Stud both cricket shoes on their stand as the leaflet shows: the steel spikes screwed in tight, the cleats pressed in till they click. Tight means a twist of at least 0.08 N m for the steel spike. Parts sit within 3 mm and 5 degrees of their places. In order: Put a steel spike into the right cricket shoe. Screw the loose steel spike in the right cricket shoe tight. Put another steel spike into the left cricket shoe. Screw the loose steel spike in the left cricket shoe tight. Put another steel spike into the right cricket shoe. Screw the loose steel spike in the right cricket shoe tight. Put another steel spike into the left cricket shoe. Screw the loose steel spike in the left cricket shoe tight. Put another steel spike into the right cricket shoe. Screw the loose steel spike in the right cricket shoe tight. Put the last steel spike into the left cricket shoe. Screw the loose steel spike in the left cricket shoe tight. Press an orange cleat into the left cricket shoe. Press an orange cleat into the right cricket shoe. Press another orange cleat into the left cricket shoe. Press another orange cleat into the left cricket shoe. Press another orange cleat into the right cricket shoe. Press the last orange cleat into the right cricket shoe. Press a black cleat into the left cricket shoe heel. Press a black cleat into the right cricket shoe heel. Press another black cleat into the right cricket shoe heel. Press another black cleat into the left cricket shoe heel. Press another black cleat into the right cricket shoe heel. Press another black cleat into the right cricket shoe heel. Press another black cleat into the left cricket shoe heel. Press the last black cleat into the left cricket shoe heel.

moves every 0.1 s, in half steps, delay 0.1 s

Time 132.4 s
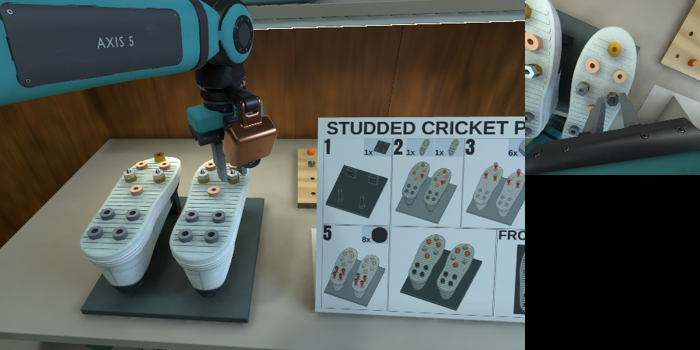C534 R483577377500600500582500558027

R500498497500378500500
R499498498500378500500
R498498496500378500500
R499498496502380500500
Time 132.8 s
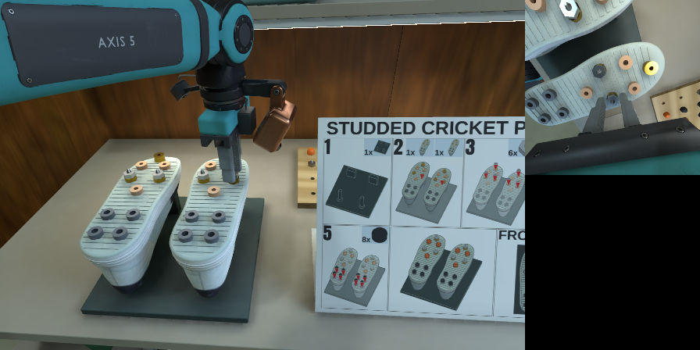C534 R483577377500600499515501599027

R500498498502380500500
R498498498502380500500
R499498497500378500500
R499498497500378500500
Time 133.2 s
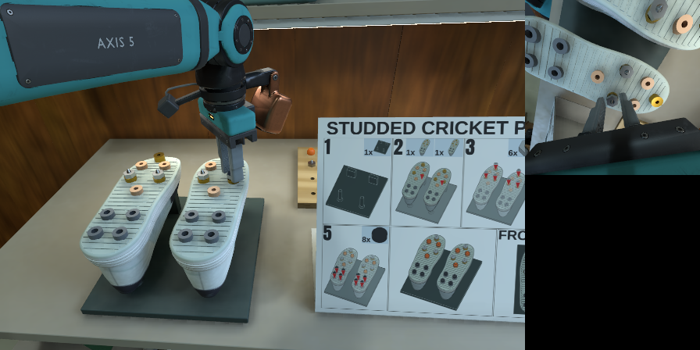C534 R483577377500600500439500579027

R500498497500380500500
R499498498500380500500
R499498498500380500500
R500496498500378500500
